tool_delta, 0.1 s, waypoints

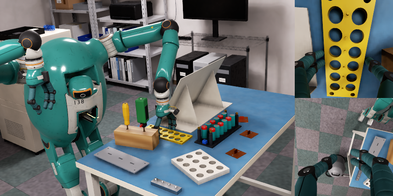R -402 460 1203, 0 100 0, 42 0 91, 28, tips 0 -23 146, 12 22 147, -12 22 147. L 21 777 1586, 1 100 1, -63 1 -78, 89, tips 0 56 145, 12 -51 147, -12 -50 146. Base. Camera 793, -3 35 93, 100 8 0

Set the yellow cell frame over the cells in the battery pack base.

R499500500500499500499t500501500i500500500m500500500 L500499503502500500481t500489500i500506500m500506500 B500499500
